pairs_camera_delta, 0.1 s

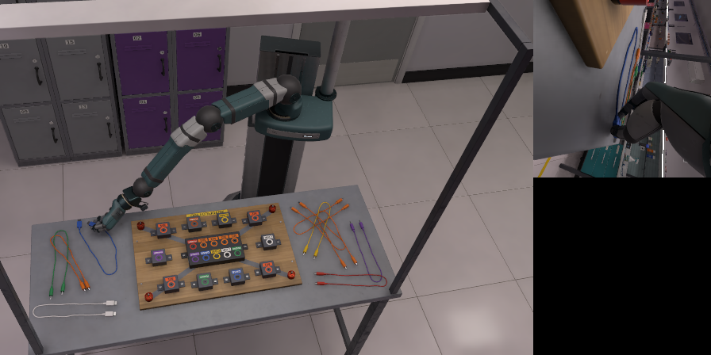R -643 178 2157, -84 25 48, -19 70 -69, 6, tips 13 31 124, 16 59 125, 6 44 67. Base. Camera 1846, 10 -63 -77

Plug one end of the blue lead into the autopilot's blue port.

position x=+0 y=+0 z=-1 rotation rx=-2.1 ry=+8.2 rz=-2.5 grip=-6 thumb thumb_x=+3 thumb_y=+8 thumb_z=-2 index index_x=+1 index_y=-6 index_z=-2 middle middle_x=+0 middle_y=+0 middle_z=-3 | base forward=+0 left=+0 turn_left=+0.0
